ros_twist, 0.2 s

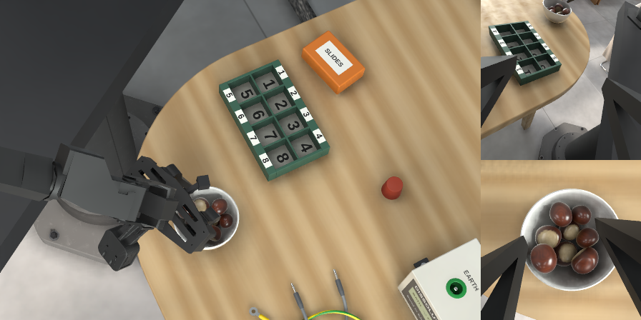R 418 -216 92, 25 44 -86, 92 -37 7, 53. L 321 194 206, 18 -89 -41, -97 -22 5, 66. Camera 625 -545 1199, -16 35 -92, 88 47 3

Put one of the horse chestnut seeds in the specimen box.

right_twist: {linear: {x: 0.007, y: 0.031, z: -0.044}, angular: {x: -0.06, y: -0.03, z: 0.00}}
right_gripper: {position: 0.053}
left_twist: {linear: {x: 0.000, y: 0.000, z: 0.000}, angular: {x: 0.00, y: 0.00, z: 0.00}}
left_gripper: {position: 0.066}
